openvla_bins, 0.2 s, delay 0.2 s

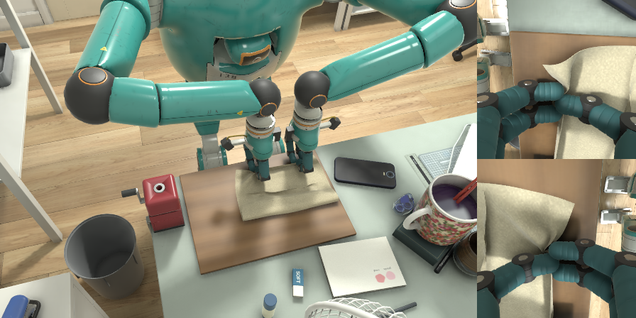R 45 26 932, 0 61 79, -27 -76 58, 0, tips 0 -6 129, 12 2 130, -12 3 130. L 143 8 946, 0 61 79, 26 77 -59, 0, tips 0 8 129, 12 -2 131, -12 -2 130. Base. Camera 767, 0 -61 -79

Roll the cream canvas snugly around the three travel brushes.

131 127 110 133 127 129 0 128 128 128 128 128 128 128 128 128 131 127 110 132 127 129 0 128 128 128 128 128 128 128 128 128 128 128 128
